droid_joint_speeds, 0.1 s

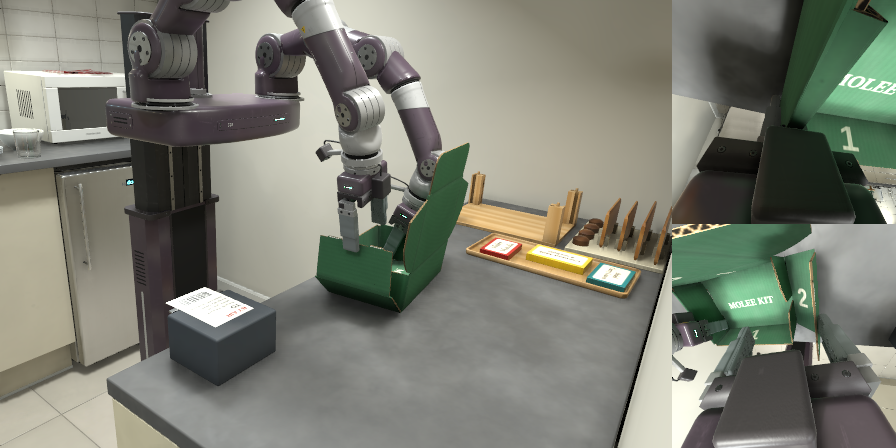R joints -1 42 30 75 24 35 -19, 507 -133 152, 0 24 -97, -1 -97 -24, 93. L joints -9 74 17 58 5 53 7, 453 114 29, -37 -1 -93, 4 -100 0, 13. Torso joints 871. Base. Camera 896 -900 443, -48 82 -31, 85 52 5

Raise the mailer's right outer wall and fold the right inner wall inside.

[0.02, -0.21, -0.03, 0.10, 0.01, 0.17, -0.08, 0.01, -0.01, 0.00, 0.00, 0.00, 0.00, 0.00, 0.01, 0.92, 0.001, 0.000, 0.000, 0.00]
